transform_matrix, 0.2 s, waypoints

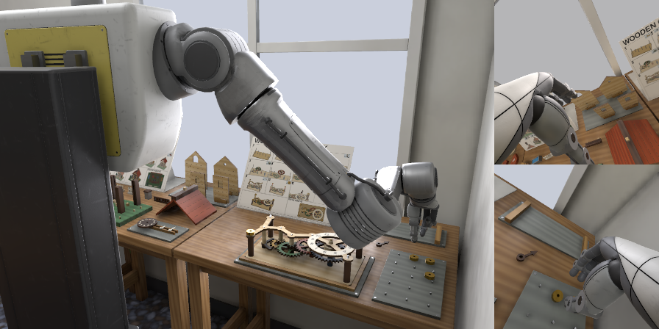R 534 -647 87, 0 1 -100, 94 -34 0, 34, tips 14 26 134, 26 76 135, 7 76 135, -11 43 71. L 649 201 370, 0 0 -100, -100 0 0, 104, tips 9 10 133, 25 -112 135, 6 -113 135, -11 -113 131. Base. Camera -565 -525 607, 90 32 -29, 33 -94 -2
right matrix: 0.338 0.941 0.002 0.534 0.941 -0.338 0.009 -0.647 0.009 -0.001 -1.000 0.087; gripper: 0.034; thumb: 0.014 0.026 0.134; index: 0.026 0.076 0.135; middle: 0.007 0.076 0.135; ring: -0.011 0.043 0.071
left matrix: 0.001 -1.000 -0.002 0.649 -1.000 -0.001 0.001 0.201 -0.001 0.002 -1.000 0.370; gripper: 0.104; thumb: 0.009 0.010 0.133; index: 0.025 -0.112 0.135; middle: 0.006 -0.113 0.135; ring: -0.011 -0.113 0.131
base: 0.000 0.000 0.000

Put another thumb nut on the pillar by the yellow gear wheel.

right matrix: 0.346 0.938 0.001 0.534 0.938 -0.346 0.001 -0.648 0.002 0.001 -1.000 0.077; thumb: 0.014 0.025 0.134; index: 0.027 0.077 0.135
left matrix: 0.001 -1.000 -0.002 0.649 -1.000 -0.001 0.000 0.201 0.000 0.002 -1.000 0.370
